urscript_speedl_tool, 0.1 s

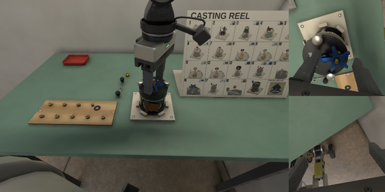R 465 128 121, 0 100 0, 93 0 -37, 110. L 27 214 265, 0 100 0, -50 0 -87, 58. Base. Head 22 45. Camera 1203, 0 71 70, 100 0 0

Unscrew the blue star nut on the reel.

speedl(in_tool([0.000, 0.000, 0.000, 0.00, 0.00, 0.00]), a=5) # right
rq_move(0) # right
speedl(in_tool([0.000, 0.000, 0.000, 0.00, -0.01, 1.85]), a=5) # left
rq_move(120) # left
set_base([0.000, 0.000, 0.00])
set_head([0.00, 0.00])
